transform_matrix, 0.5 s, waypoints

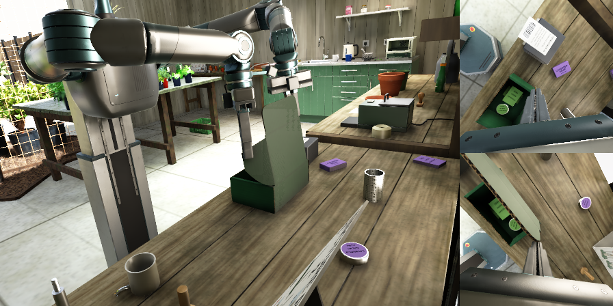R 648 -50 177, 10 -6 -99, 69 -72 11, 2. L 648 219 178, 10 6 -99, 69 71 11, 2. Base. Camera 1081 -648 449, -60 73 -34, 79 61 -9
right matrix: 0.719 0.688 0.097 0.648 0.694 -0.717 -0.064 -0.050 0.026 0.113 -0.993 0.177; gripper: 0.002
left matrix: -0.715 0.692 0.097 0.648 0.698 0.713 0.063 0.219 -0.026 0.113 -0.993 0.178; gripper: 0.002
base: 0.000 0.000 0.000

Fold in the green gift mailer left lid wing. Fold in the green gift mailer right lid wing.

right matrix: 0.922 0.350 0.166 0.627 0.360 -0.932 -0.033 -0.032 0.143 0.091 -0.986 0.169; gripper: 0.000
left matrix: -0.921 0.354 0.165 0.628 0.363 0.931 0.033 0.201 -0.142 0.091 -0.986 0.170; gripper: 0.000
